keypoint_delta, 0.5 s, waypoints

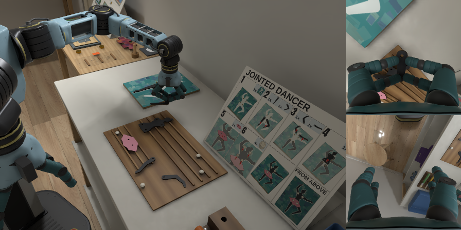R -227 411 290, 0 100 0, 61 0 80, 112, tips 19 -66 131, 19 66 131, -19 66 131, -19 -66 131. L 0 642 909, 1 100 0, 99 -1 -14, 9, tips 19 10 108, 19 -15 110, -19 -12 105, -19 7 107. Base. Camera 711, 1 62 79, 100 -2 0

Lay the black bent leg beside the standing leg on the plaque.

R500500500500500500500500500 L460510640489500504507500498t500497498i500510491m500500500r500498499 B500500500
